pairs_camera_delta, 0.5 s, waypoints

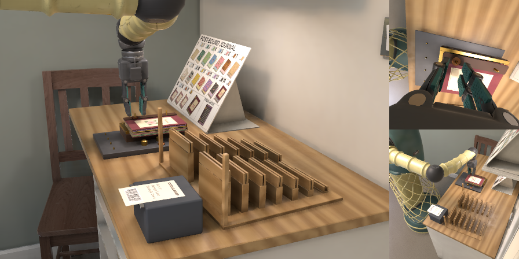R -178 -65 1343, 1 95 31, 96 -9 26, 30. Base. Camera 463, 0 -95 -31

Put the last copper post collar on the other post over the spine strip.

position x=+87 y=+37 z=-88 rotation rx=-0.1 ry=-4.5 rz=-1.2 | base forward=+0 left=+0 turn_left=+0.0
